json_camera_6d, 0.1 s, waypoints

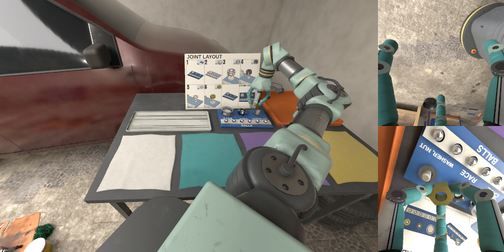R 344 -115 729, 0 74 67, -100 1 -1, 33, tips 0 -24 147, 22 12 146, -21 12 146. L -489 365 62, 0 74 67, 62 -53 58, 142, tips 0 82 147, 71 -41 147, -71 -41 147. Base. Head -52 42. Camera 483, 0 -74 -67
{"right": {"position": [0.344, -0.115, 0.729], "rotation": [0.015, 0.671, -0.741, -1.000, 0.007, -0.014], "gripper": 0.033, "thumb": [0.000, -0.024, 0.147], "index": [0.022, 0.012, 0.146], "middle": [-0.021, 0.012, 0.146]}, "left": {"position": [-0.489, 0.365, 0.062], "rotation": [-0.787, -0.413, 0.458, 0.617, -0.528, 0.584], "gripper": 0.142, "thumb": [0.000, 0.082, 0.147], "index": [0.071, -0.041, 0.147], "middle": [-0.071, -0.041, 0.147]}, "base": [0.000, 0.000, 0.000], "head": [-0.906, 0.733]}

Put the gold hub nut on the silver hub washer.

{"right": {"position": [0.374, -0.115, 0.732], "rotation": [0.019, 0.669, -0.743, -1.000, 0.014, -0.013], "gripper": 0.018, "thumb": [0.000, -0.015, 0.143], "index": [0.008, 0.005, 0.140], "middle": [-0.007, 0.003, 0.140]}, "left": {"position": [-0.489, 0.365, 0.062], "rotation": [-0.787, -0.414, 0.457, 0.617, -0.529, 0.583], "gripper": 0.142, "thumb": [0.000, 0.082, 0.147], "index": [0.071, -0.041, 0.147], "middle": [-0.071, -0.041, 0.147]}, "base": [0.000, 0.000, 0.001], "head": [-0.902, 0.733]}
